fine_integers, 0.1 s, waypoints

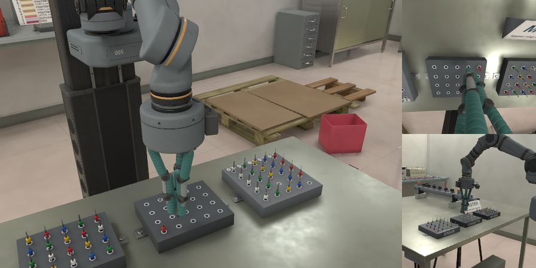R 646 -148 75, 0 0 -100, 61 -79 0, 6. Camera 1087 -406 484, -73 51 -46, 58 81 -1
64550,-14845,7485,-29686,-10165,47,574

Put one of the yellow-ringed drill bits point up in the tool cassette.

64631,-14765,4400,-29645,-10172,75,1
